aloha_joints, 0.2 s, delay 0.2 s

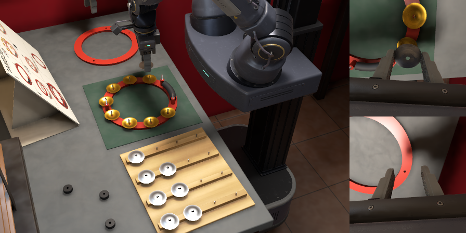R joints 20 27 -7 99 -21 47 -24, 430 -402 911, 0 0 -100, 21 -98 0, 44. L joints -28 49 17 110 -42 45 66, 341 -48 884, 0 0 -100, -17 -98 0, 43. Torso joints 528. Camera 681 1041 1766, -27 -66 -70, -93 37 0
[-0.483, 0.852, 0.295, 1.917, -0.728, 0.780, 1.156, 0.39, 0.341, 0.464, -0.115, 1.730, -0.364, 0.825, -0.424, 0.40, 0.528]

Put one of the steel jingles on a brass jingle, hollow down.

[-0.483, 0.903, 0.275, 1.944, -0.794, 0.716, 1.218, 0.36, 0.342, 0.465, -0.115, 1.730, -0.363, 0.825, -0.424, 0.40, 0.529]
